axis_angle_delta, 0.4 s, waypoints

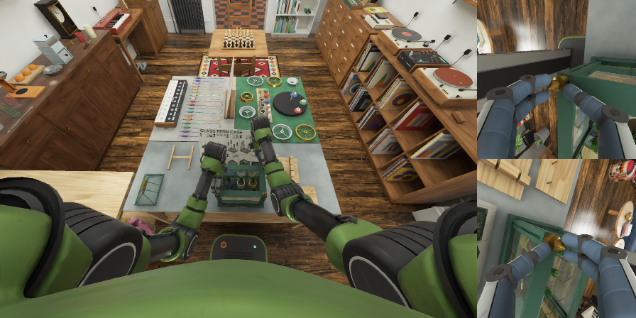R 532 -106 223, -54 -29 -79, -69 -37 62, 15, tips 0 -16 145, 12 16 146, -12 16 146. L 366 123 224, -62 6 -78, 78 -8 -62, 16, tips 0 17 145, 12 -16 146, -12 -15 146. Base. Camera 102 4 986, 51 3 -86, 5 -100 0

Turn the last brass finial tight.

right position: -0.4 0.2 0.5; rotation: 0.00 0.00 1.00 33.8; gripper: 2.7; thumb: 0.0 -0.6 0.1; index: 0.0 0.6 0.1; middle: 0.0 0.5 0.0
left position: -0.2 0.5 0.5; rotation: 0.00 0.00 1.00 33.7; gripper: 2.6; thumb: 0.0 0.4 0.1; index: 0.0 -0.6 0.1; middle: 0.0 -0.6 0.0
